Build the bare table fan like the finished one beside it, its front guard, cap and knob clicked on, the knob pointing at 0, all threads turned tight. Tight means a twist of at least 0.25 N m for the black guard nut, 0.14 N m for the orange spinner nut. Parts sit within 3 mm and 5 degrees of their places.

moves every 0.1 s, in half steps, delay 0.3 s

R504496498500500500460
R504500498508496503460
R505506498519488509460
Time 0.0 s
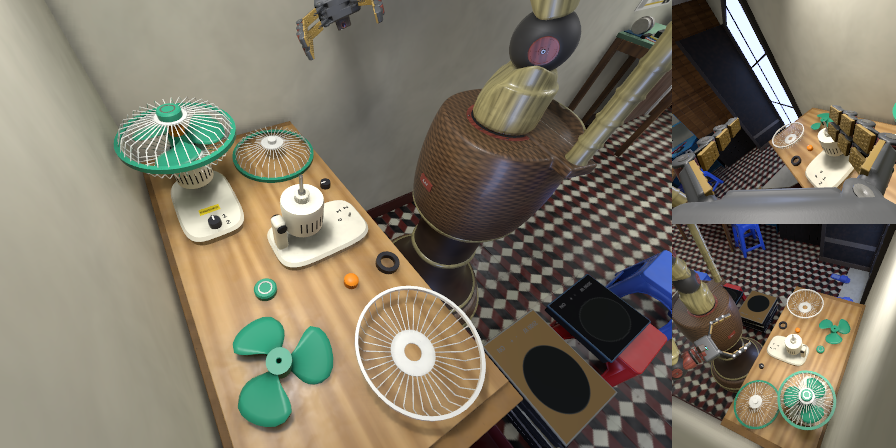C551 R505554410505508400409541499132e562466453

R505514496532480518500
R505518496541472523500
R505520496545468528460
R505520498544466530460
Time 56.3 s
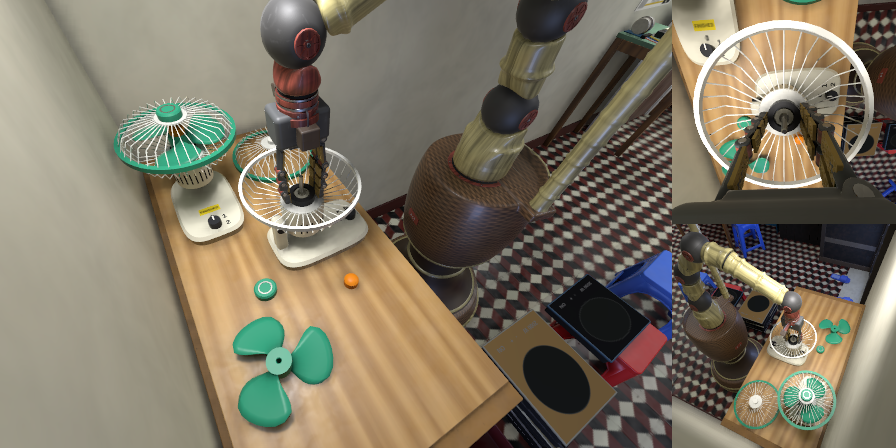C551 R487605357499600501592500540051e574499405

R502498504499610503500
R503498503501610502500
R503498503501608502500
R503498501501608502500
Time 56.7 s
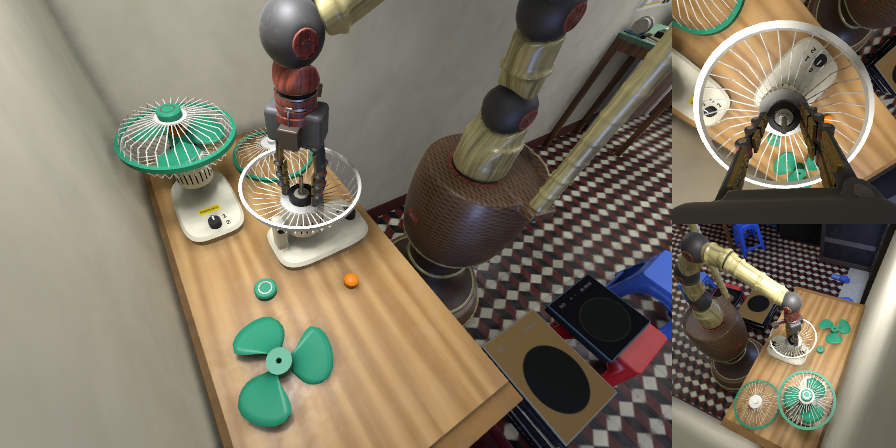C551 R487605357500600500594500466051e574499406

R503498501502608504500
R503498501501608502500
R503498501501608502500
R503498501501610502500
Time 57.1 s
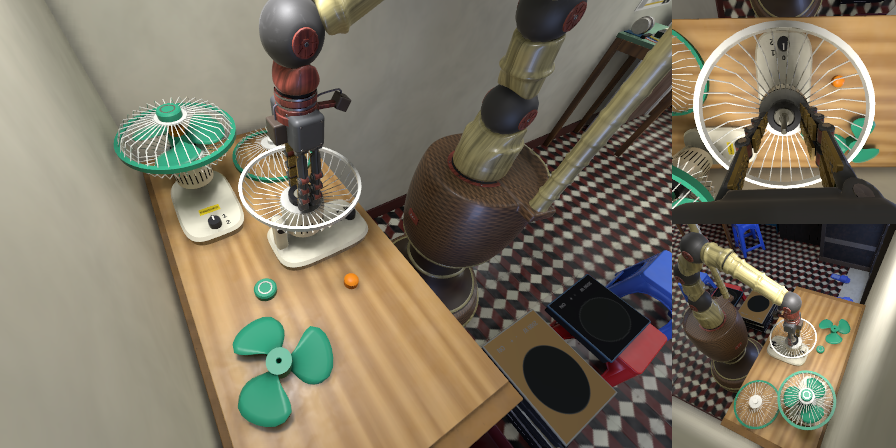C551 R487605358500600500544500410051e574499406

R503498501501610502500
R503498501500608500500
R503498501498608501500
R503498501499608503500
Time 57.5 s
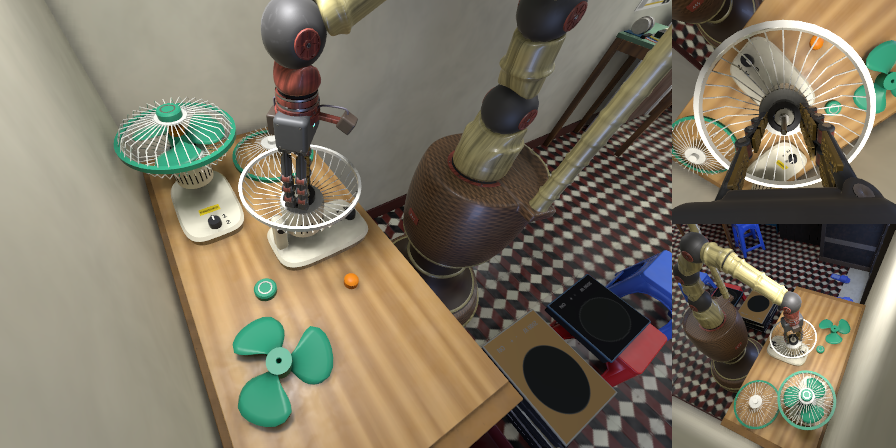C551 R487605358499600500470500405051e575499406

R503498501499608503500
R502498499499608503500
R500498500499608503500
R500498500499602503500
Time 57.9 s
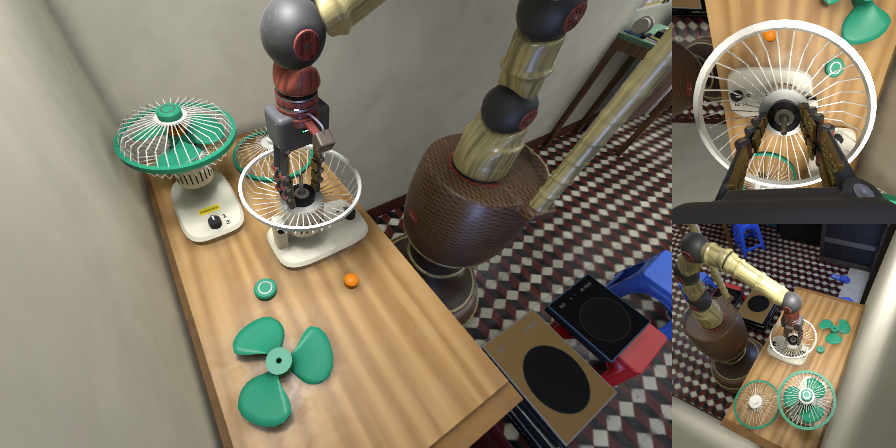C551 R487605358499600501412500452051e574499405

R500498500499566503500
R500498500499530503500
hold
hold
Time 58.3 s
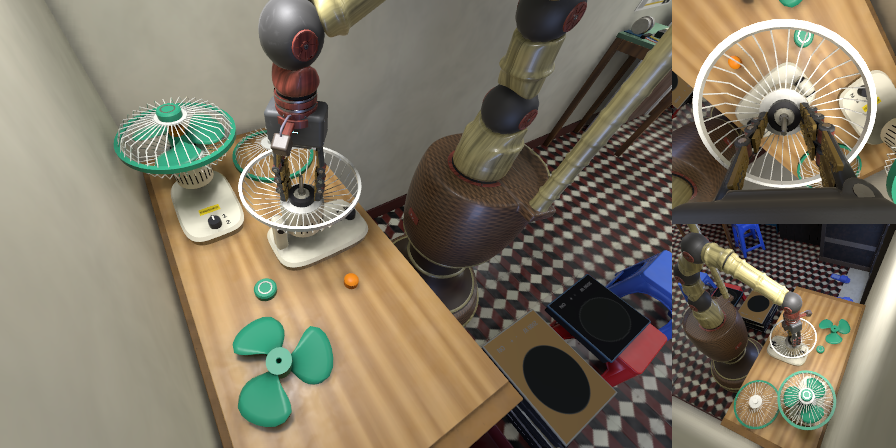C551 R487605358500600501403500523052e574499405

R502498504500502500514
hold
hold
hold
hold
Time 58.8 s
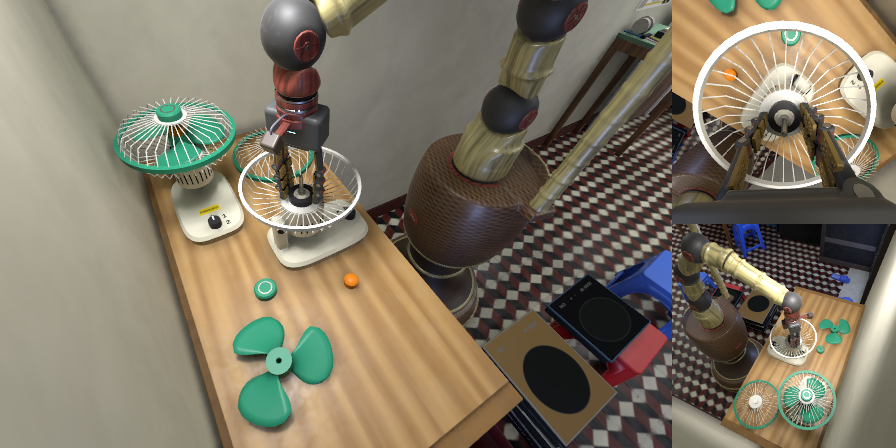C551 R487605357499600501406499535051e574499405

hold
hold
hold
R501468502
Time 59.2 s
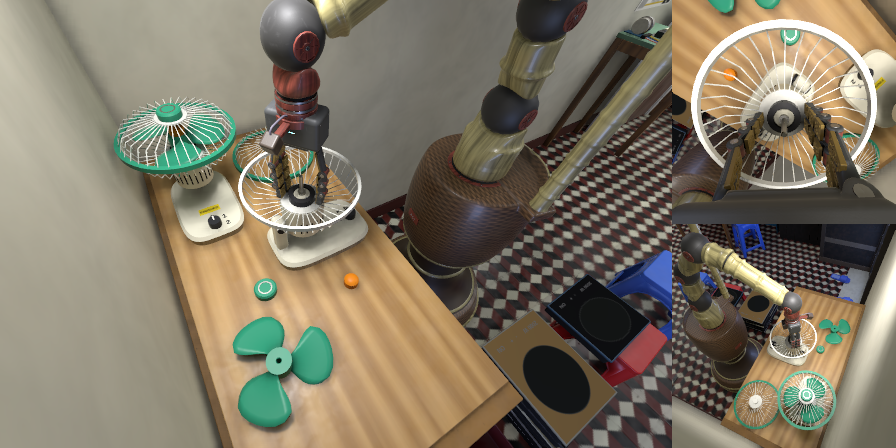C551 R487606358499600501407499535066e574499405

R501436502499498503500
R501404502497486503500
R505398496498470505500
R502416471497452508500
R504448441498438510497
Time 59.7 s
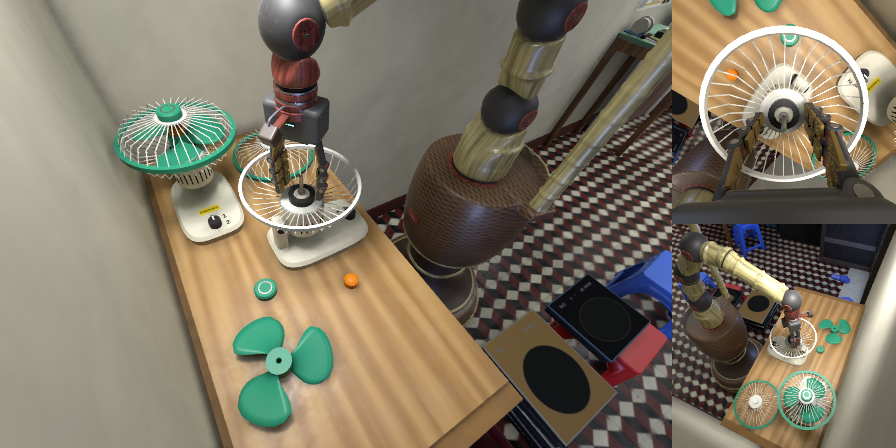C551 R487600357499600501406499535066e576498406

R503474413499430512497
R503486400499428512500
R505494399499428513500
R506500407500426515500
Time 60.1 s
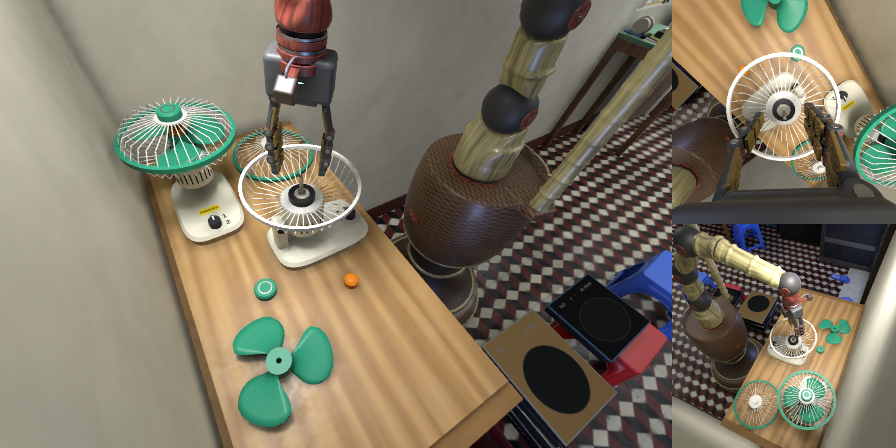C551 R488584352494600498400494506066e581495407

R504506417503426516496
R503512424503428516497
R502520431504428518500
R503526437505428520500
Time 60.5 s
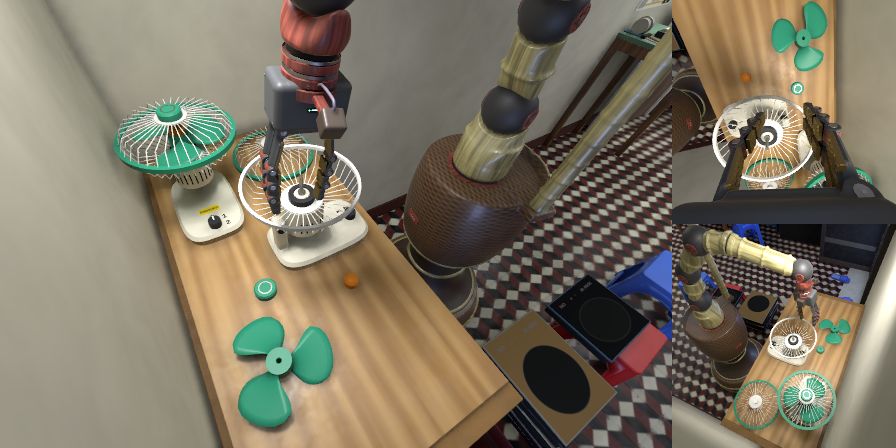C551 R488583331486599494411485456063e580497400

R501534445507428521500
R501544449509430520497
R499556450510430522500
R499568450511430524500
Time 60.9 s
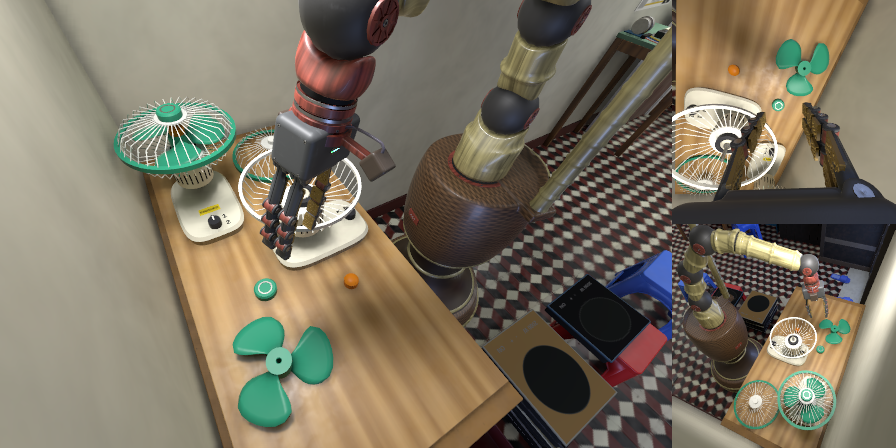C551 R489587316478597489447479418060e579499395

R499580448513432525500
R498588451513436525500
R497598453513444520500
R496598458513450518500
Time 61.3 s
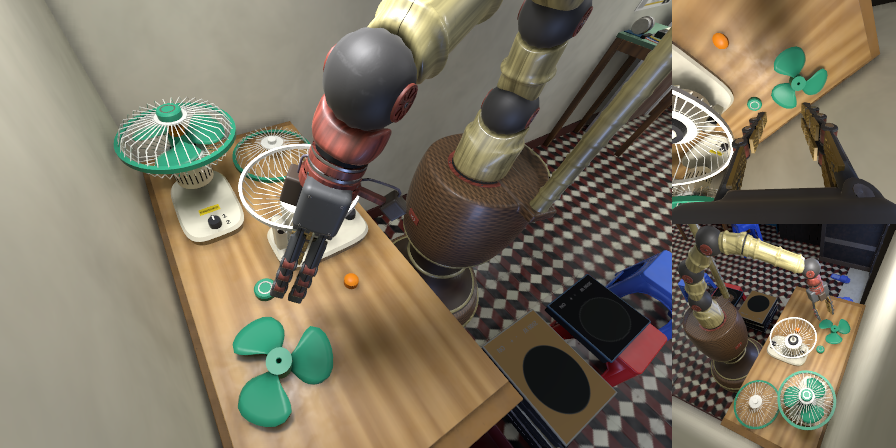C551 R488598305470594484496482402057e579502389

R495588465509460516500
R497570475506472513500
R500538489501486508500
hold
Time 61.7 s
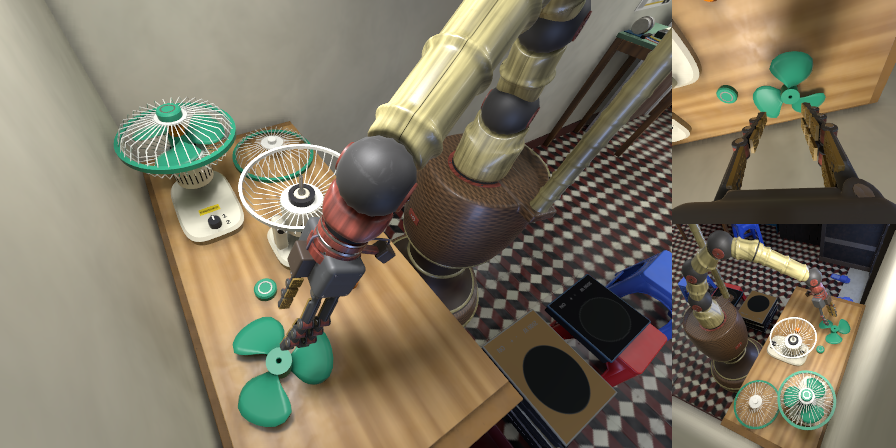C551 R487617294464591480537495407057e575509381

hold
R500494504500500500500
hold
hold
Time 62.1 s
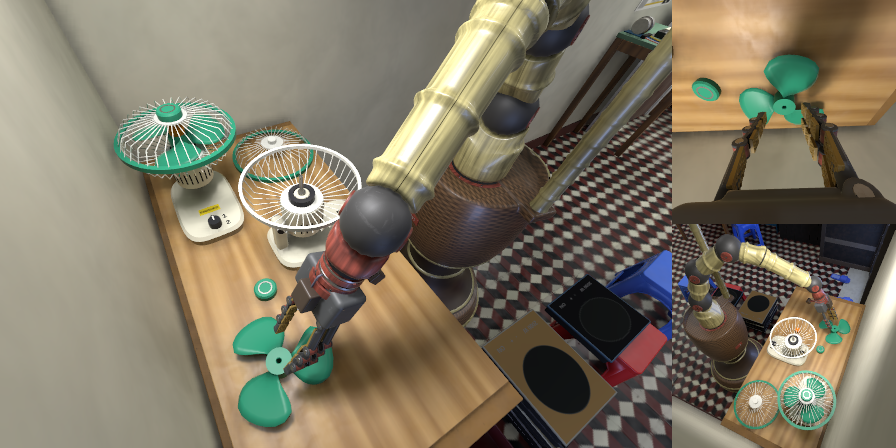C551 R487628291461590478549500413057e573513377

R495516498
R490534492499502498500
R484546490
R482540490
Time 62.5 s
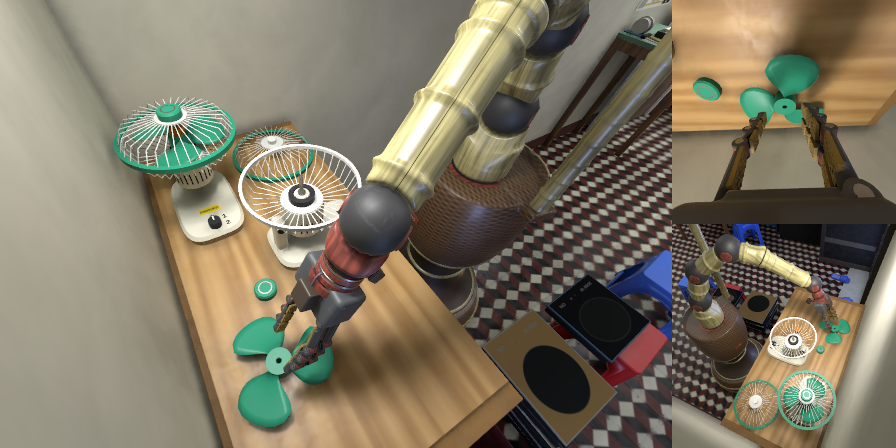C551 R487627291461590478549500413057e573513377

R487528495
R493520499
R497506499
hold
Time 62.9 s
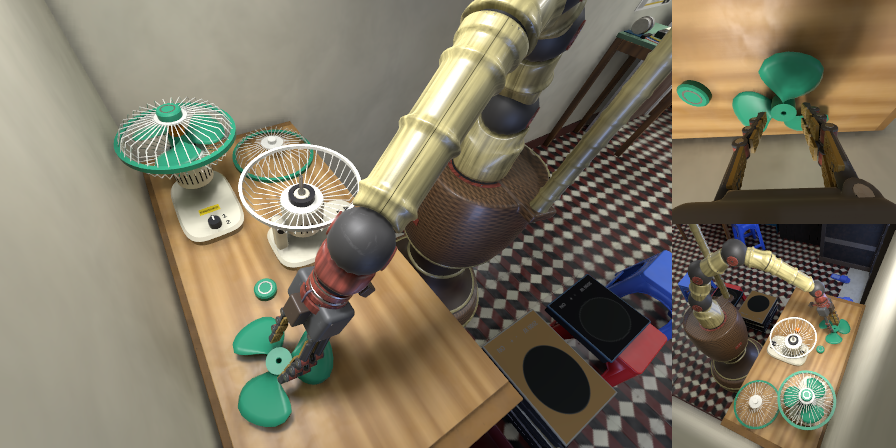C551 R484636288462590479549500413057e569519373

hold
R501496502500500500485
hold
hold
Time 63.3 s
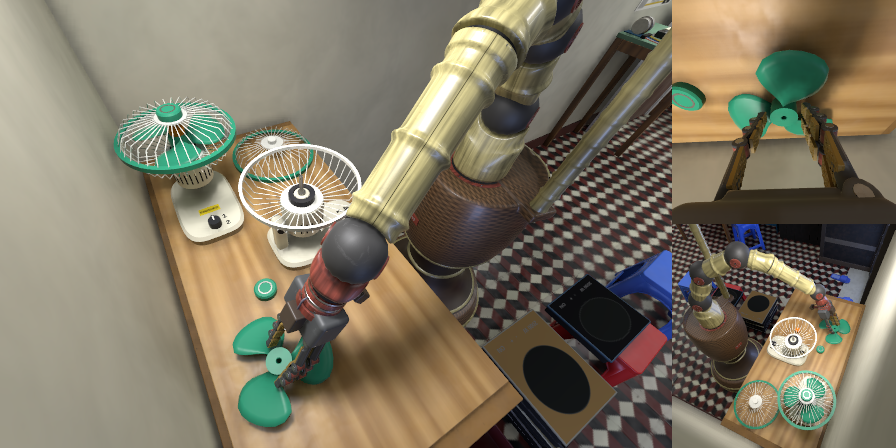C551 R482639288462590478549500413057e567521371

hold
hold
hold
hold
hold
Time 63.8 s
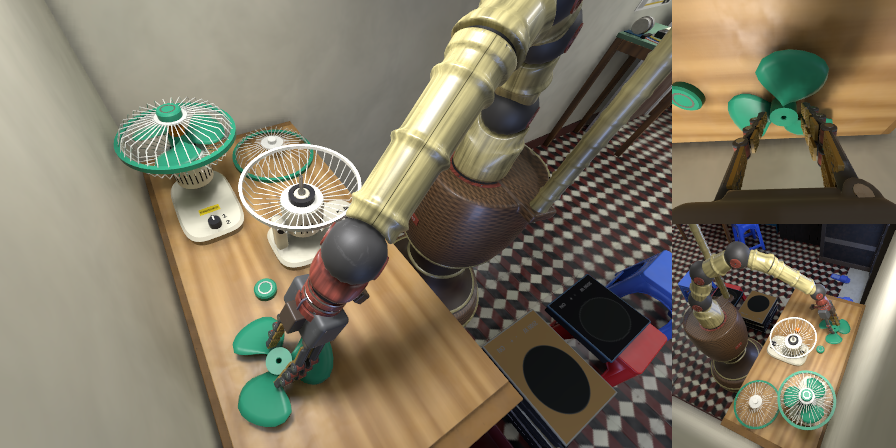C551 R482639288462590479549500413053e567521371

hold
R502496504500500500496
hold
hold
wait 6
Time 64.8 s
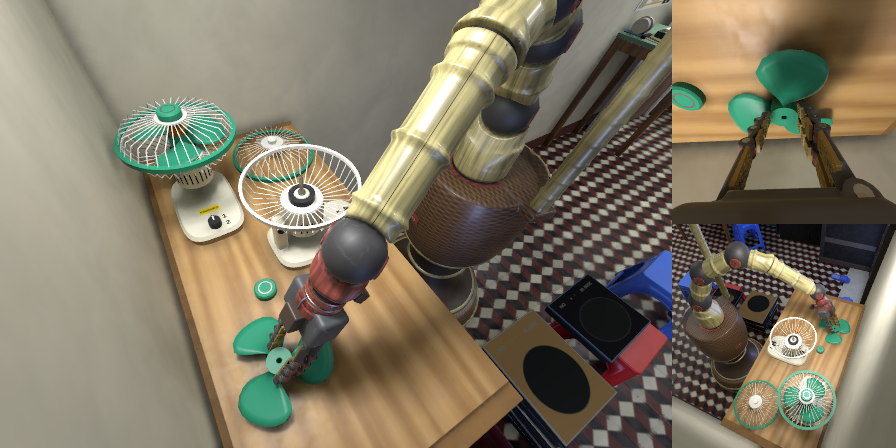C551 R482639288462590479549500413044e567521371

hold
R501468502
R503438501
R504404505501498502500
R508392512
R508386518503496501500
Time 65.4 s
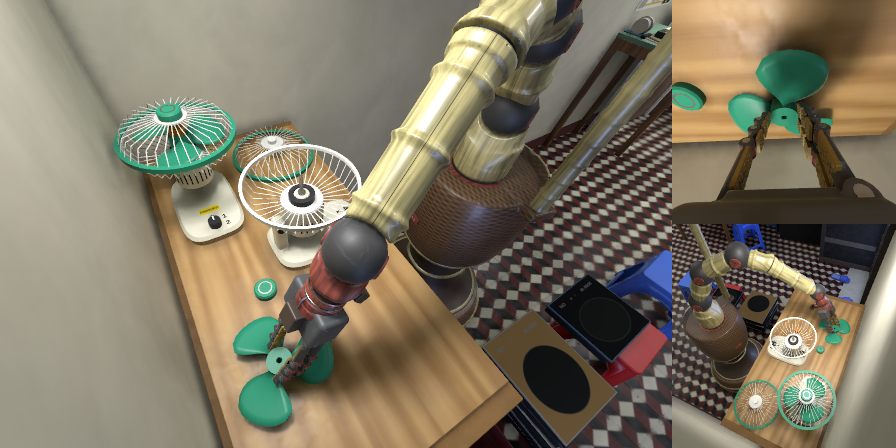C551 R482638288462590479549500413044e567520372

R507386521502496499500
R509390525502496499500
R510388528500496500500
R511390534501496502500
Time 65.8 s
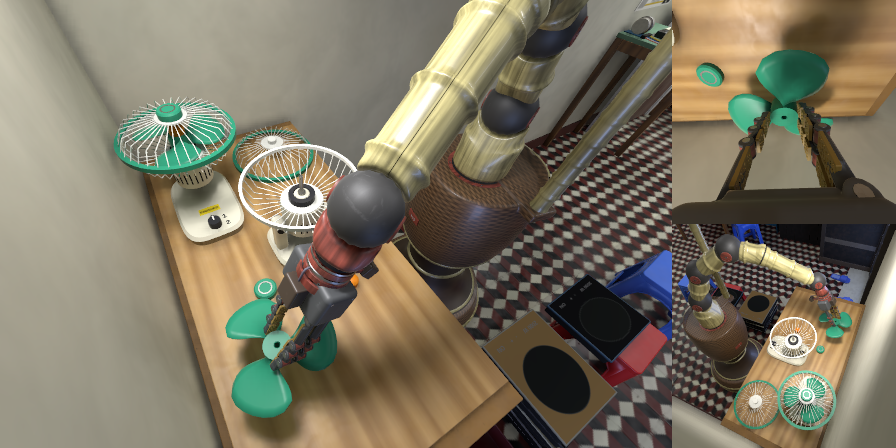C551 R483618290461590479550501414044e573512378

R511394543503496501500
R512408560503496501500
R511424578502496499500
R511446598
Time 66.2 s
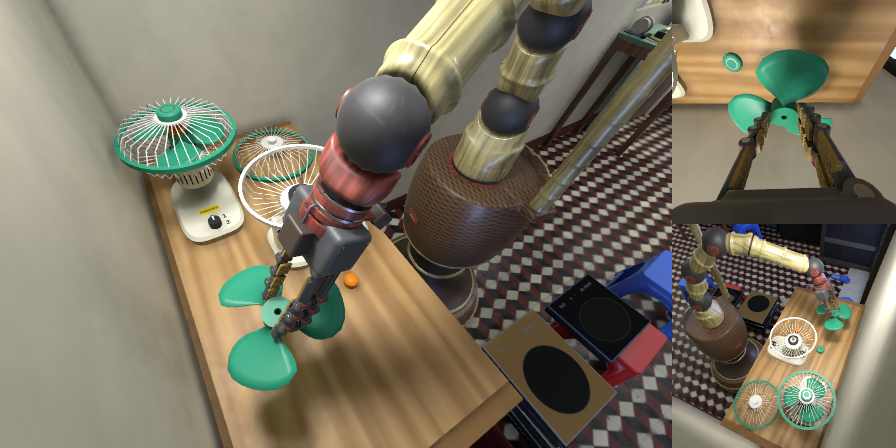C551 R485596295462590478553502415044e579503386

R511462607499502498500
R511476611499506498500
R509480608499508498500
R510486594499508498500
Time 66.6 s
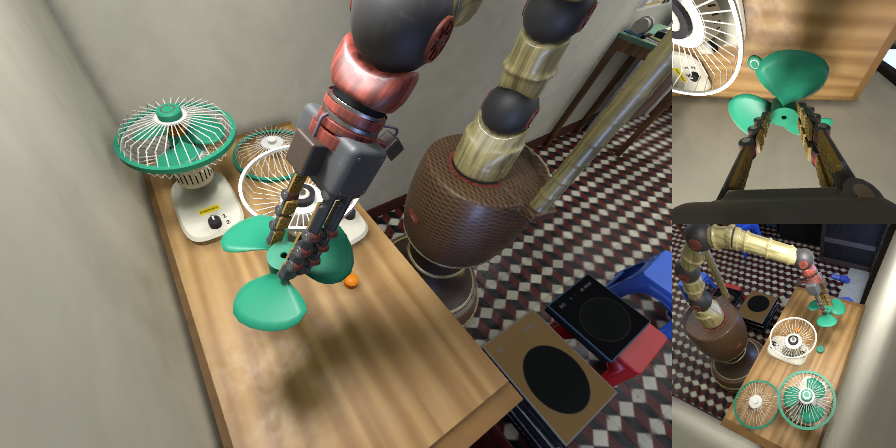C551 R487581309462590478555503417044e586496398

R508492577499508498500
R505500546
R502506519
R499506503
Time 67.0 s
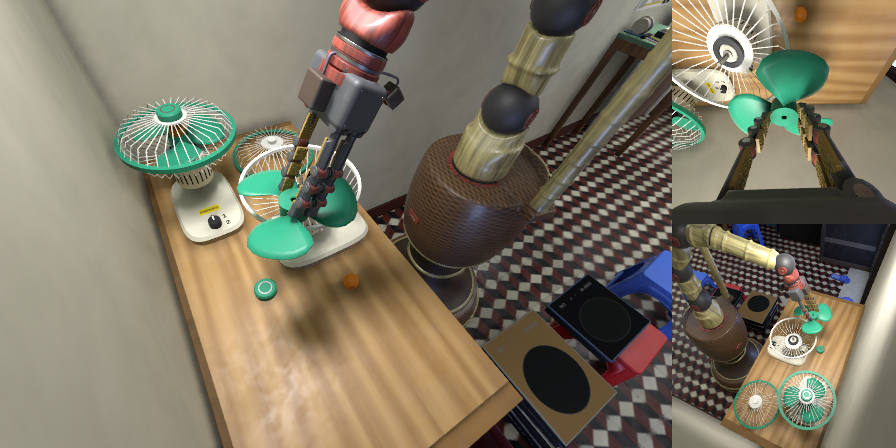C551 R489577330462590478552501414044e595491411

R500504500
R501500502
hold
hold
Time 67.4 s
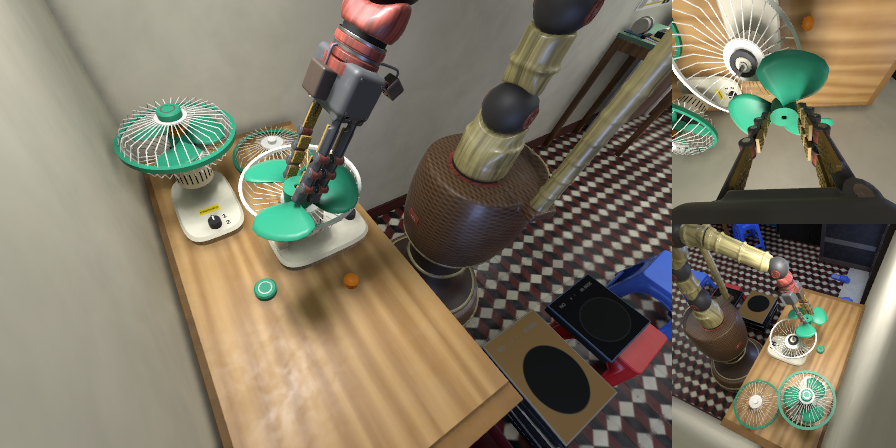C551 R490578336462590479550501413044e596491413

hold
hold
R502496523500498500500
R502496548
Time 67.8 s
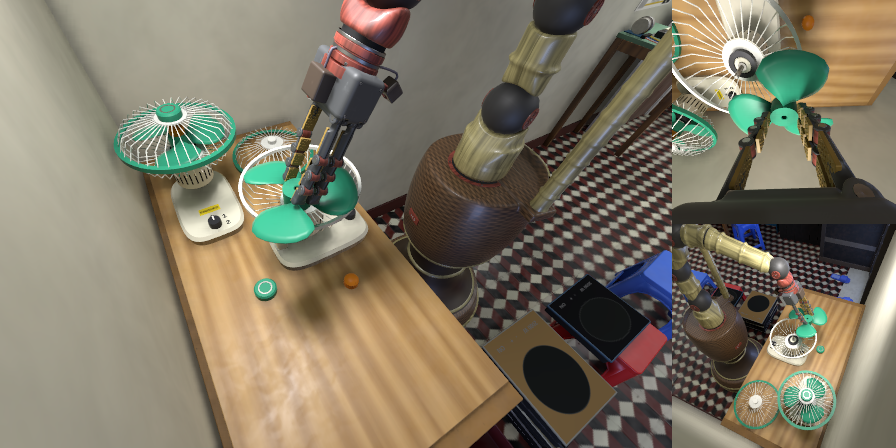C551 R489579336462590479550500413044e596491413

R501496565500496500500
R500496568502496499500
R499496566
R498500564
R501514556500504500500
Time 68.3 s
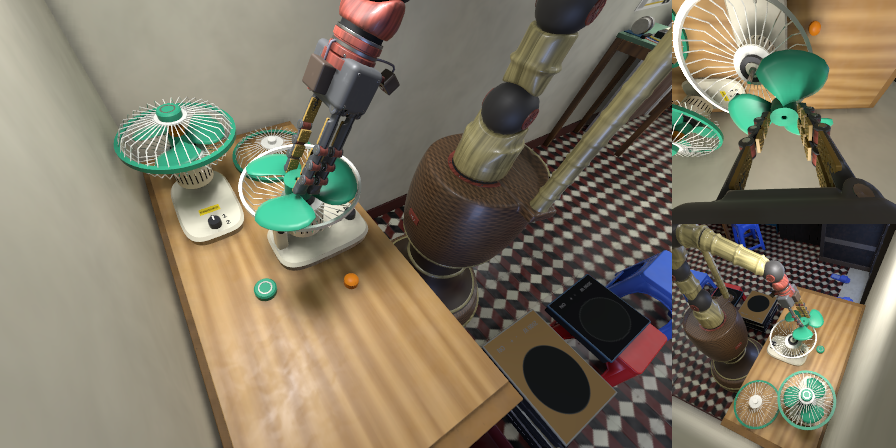C551 R489579343462590478551500414044e599490417

R502528543499506498500
R503532525
R500528511500502500500
R499520503
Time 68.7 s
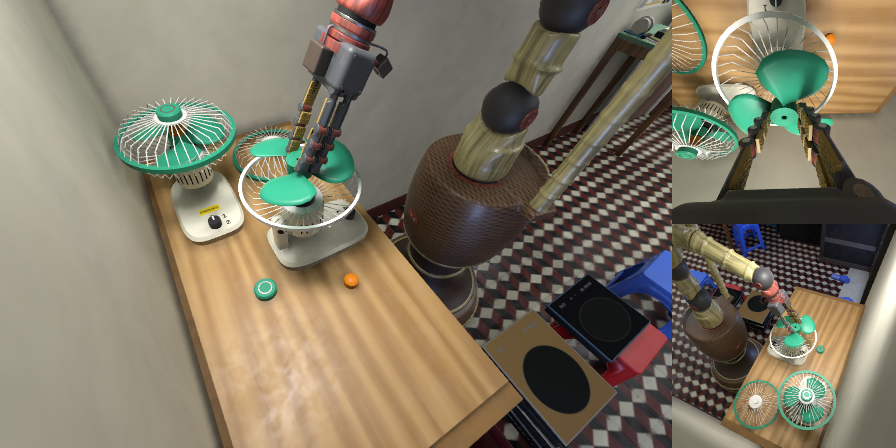C551 R489580355463590478552501414044e603489421

R502514504
R503510503
hold
hold
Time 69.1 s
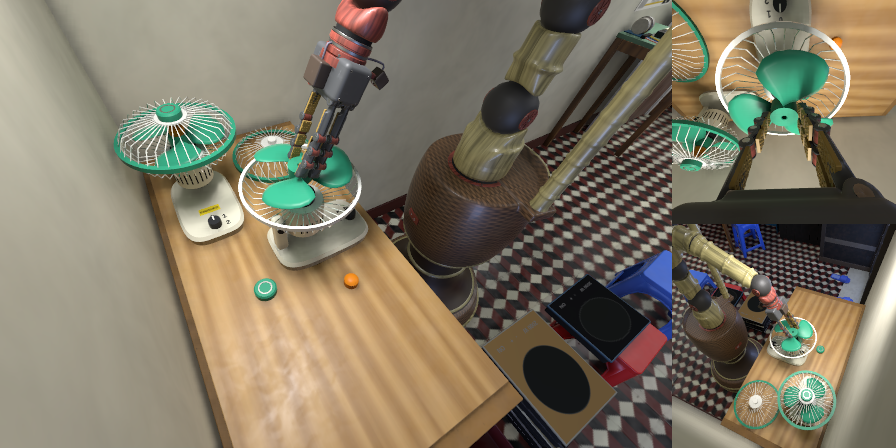C551 R489586358463590479550500413044e602490421

hold
R503506501
R503518501
R503526501
R503526501
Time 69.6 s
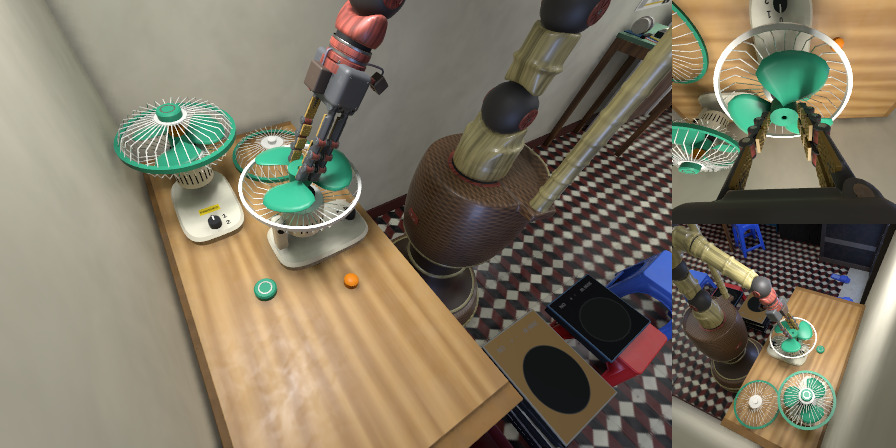C551 R489588358463590479550500413044e602490421

R503524501
R503524501
R503514501
hold
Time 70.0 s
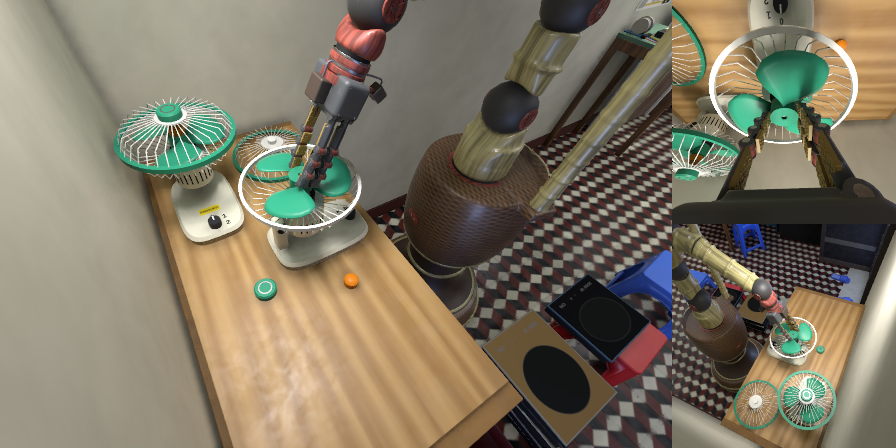C551 R489593359462590479550501413044e600490420

hold
R503500501499500498512
hold
hold
hold
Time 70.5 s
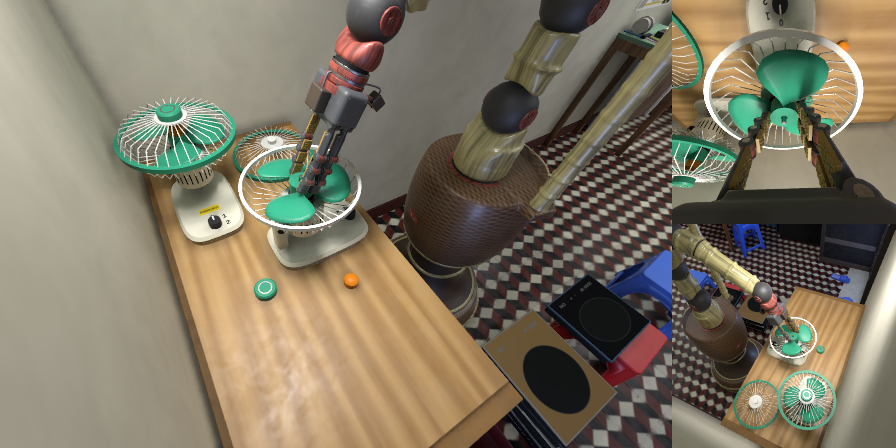C551 R489596359462590479550500413044e599491420

hold
hold
hold
hold
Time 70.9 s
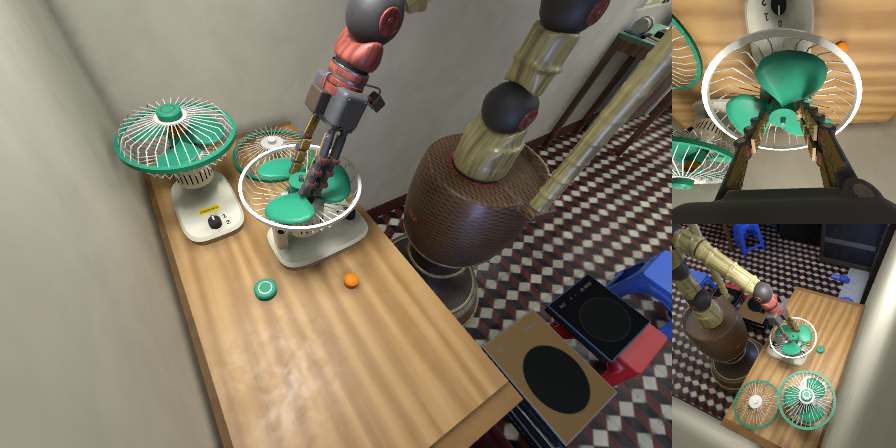C551 R489596358463590479550500413057e599491419

hold
R501466502
R506438499500504500500
R530430484501508497500
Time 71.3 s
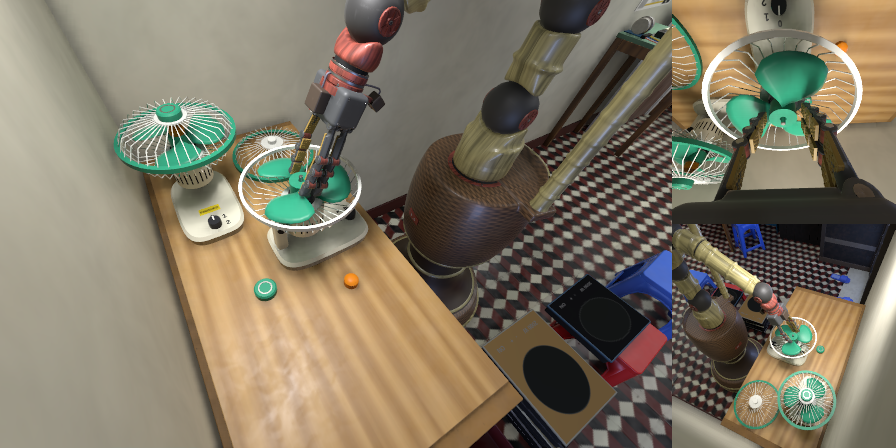C551 R489596358463590479550500413056e599491419

R560450468503512497497
R583472452505512496500
R596488441505510496495
R602504439504514494500
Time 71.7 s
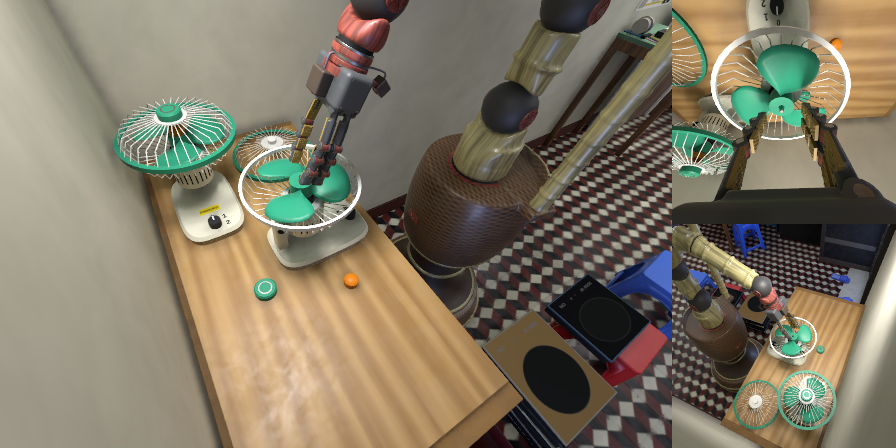C551 R491588357463591480548500412056e602490421

R598512440504518494500
R585526446503528492494
R569542454502534490494
R545562462500540489500
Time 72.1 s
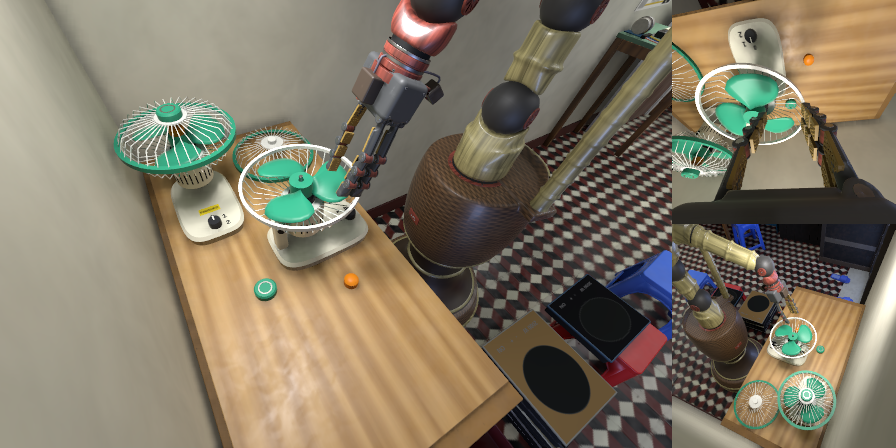C551 R509585346464592486540502408054e609489422

R524576471499540492500
R506594480498540495500
R494606483498536496500
R485614485497532497500
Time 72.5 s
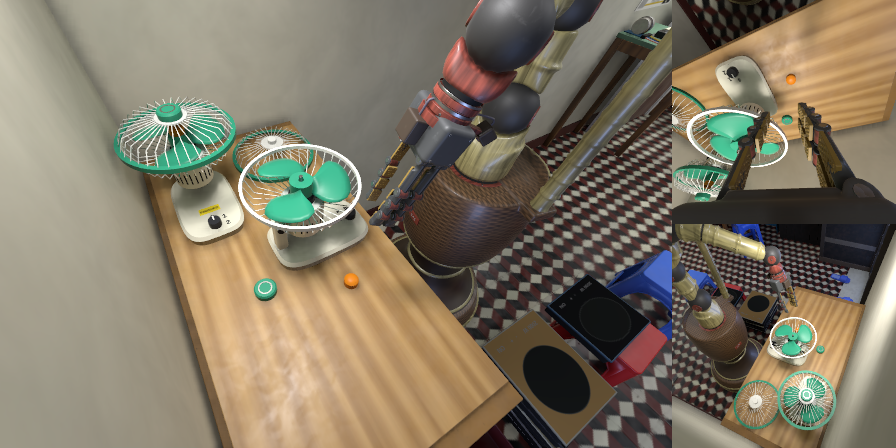C551 R524593335467594496518502402045e606490416

R479612488497528499500
R478596495497522499500
R481576497498516501500
R489542500498510501500
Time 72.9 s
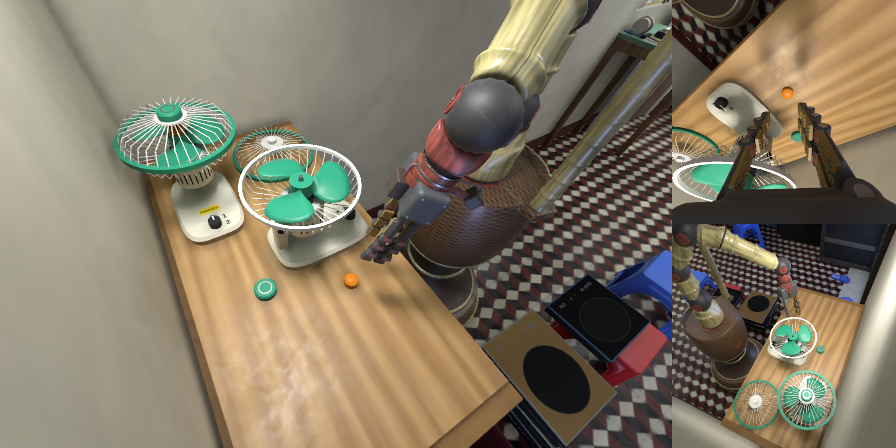C551 R523614331470595504492501400045e597495402

hold
hold
hold
hold
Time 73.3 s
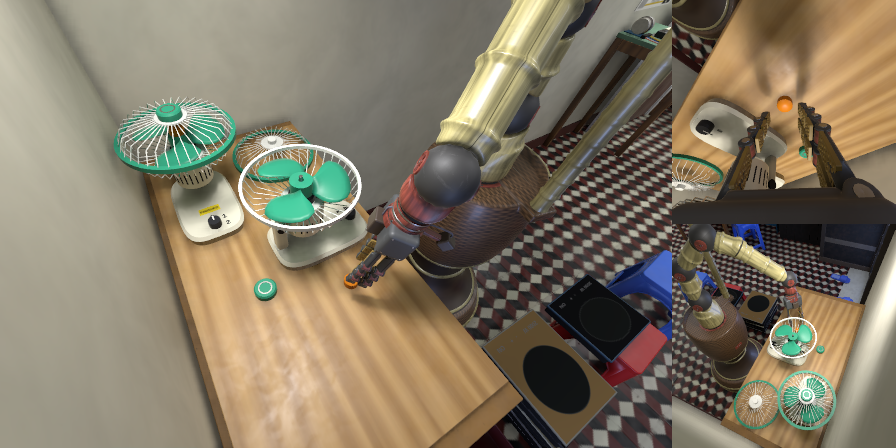C551 R519631329471596507479501402045e589502392

R496518502500498500500
R493538503
R491548504500498500500
R488540503
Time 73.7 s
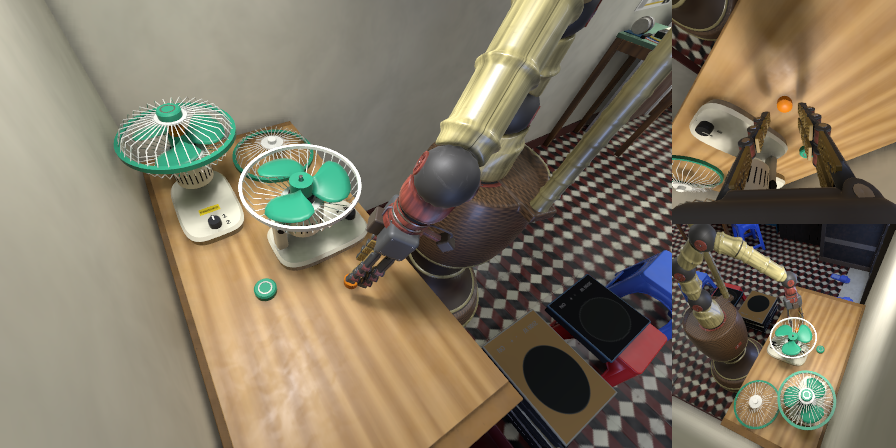C551 R519631329471596507479500402045e589502393

R492530506498500501500
R496522506
R497510503
R498502501
